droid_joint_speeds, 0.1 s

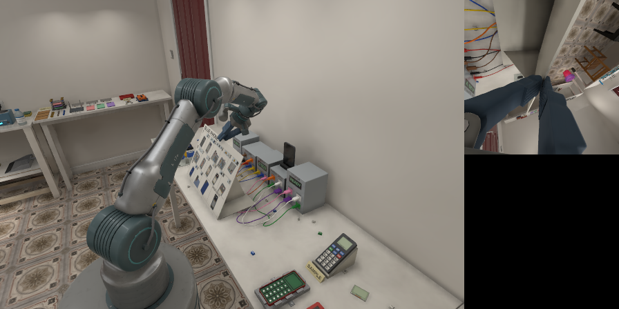R joints -30 48 65 42 78 -63, 528 474 275, -41 52 -75, -87 3 50, 2. Torso joints 223. Base. Camera 45 -533 776, 41 78 -47, 87 -49 -5

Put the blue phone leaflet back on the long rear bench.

[0.02, -0.04, 0.03, -0.01, 0.02, 0.00, 0.72, 0.000, 0.000, 0.000, 0.00]
